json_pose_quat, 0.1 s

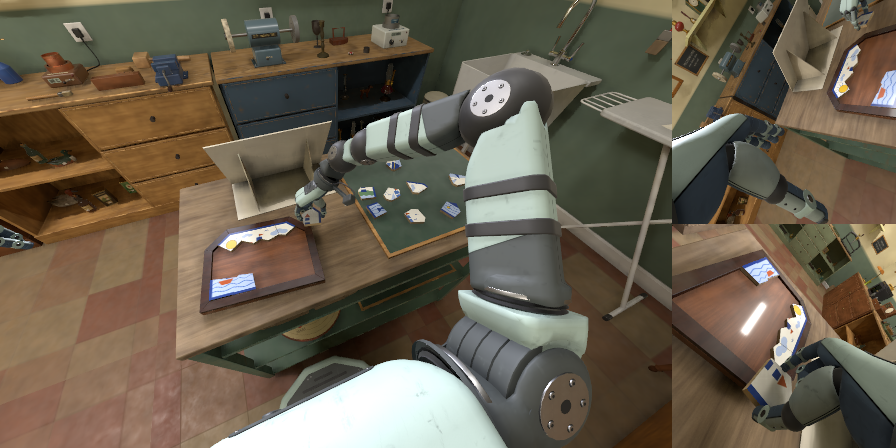R 519 -109 75, 0 -5 -100, 22 97 -4, 32, tips 13 9 104, 13 68 106, 5 38 53, -8 36 47. L 424 377 274, 1 0 -100, -87 50 -1, 81, tips 13 10 103, 18 -89 104, 3 -90 105, -11 -90 102. Base. Head -21 53. Camera 122 -27 565, 56 -22 -80, -37 -93 0
{"right": {"position": [0.519, -0.109, 0.075], "rotation": [0.002, 0.110, 0.994, -0.023], "gripper": 0.032, "thumb": [0.013, 0.009, 0.104], "index": [0.013, 0.068, 0.106], "middle": [0.005, 0.038, 0.053], "ring": [-0.008, 0.036, 0.047]}, "left": {"position": [0.424, 0.377, 0.274], "rotation": [0.003, -0.501, 0.866, -0.002], "gripper": 0.081, "thumb": [0.013, 0.010, 0.103], "index": [0.018, -0.089, 0.104], "middle": [0.003, -0.090, 0.105], "ring": [-0.011, -0.090, 0.102]}, "base": [0.000, 0.000, 0.000], "head": [-0.375, 0.919]}

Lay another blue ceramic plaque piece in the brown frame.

{"right": {"position": [0.506, -0.066, 0.069], "rotation": [0.004, 0.029, 0.999, -0.025], "gripper": 0.017, "thumb": [0.013, 0.021, 0.104], "index": [0.013, 0.057, 0.105]}, "head": [-0.376, 0.919]}
